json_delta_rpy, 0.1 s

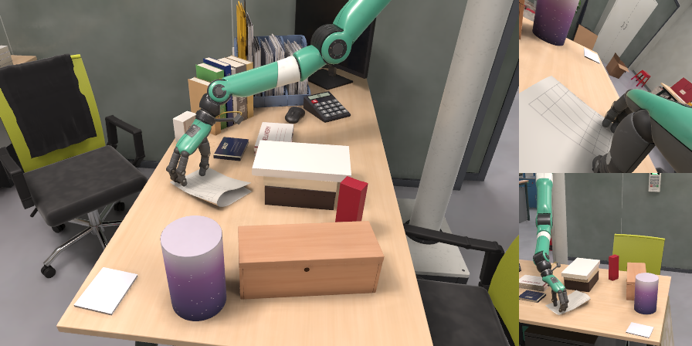R 738 334 754, 7 4 -100, 61 79 8, 58, tips 21 18 153, 30 96 155, 6 96 155. Camera 430 1356 1452, 8 -83 -55, -100 -10 0

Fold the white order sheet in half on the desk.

{"arm": {"position": {"x": 1.2, "y": 1.3, "z": 0.0}, "rotation": {"roll": -0.1, "pitch": 0.1, "yaw": 0.0}, "grip": 0.54, "thumb": {"thumb_x": 0.3, "thumb_y": -1.8, "thumb_z": -0.5}, "index": {"index_x": 0.0, "index_y": 1.3, "index_z": 0.0}, "middle": {"middle_x": 0.0, "middle_y": 2.1, "middle_z": -0.5}}}
